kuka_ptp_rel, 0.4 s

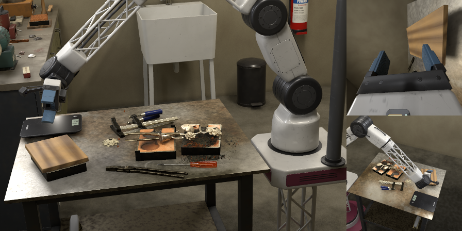R joints 0 24 17 91 79 68 131, 946 171 147, 17 91 -37, 14 -40 -91, 78. Camera 768 1829 752, -13 -92 -37, -99 16 -5

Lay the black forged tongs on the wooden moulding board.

PTP_REL {A1 -5.64, A2 -8.48, A3 2.23, A4 8.53, A5 6.23, A6 -20.85, A7 -2.42}
GRIP(71.4)
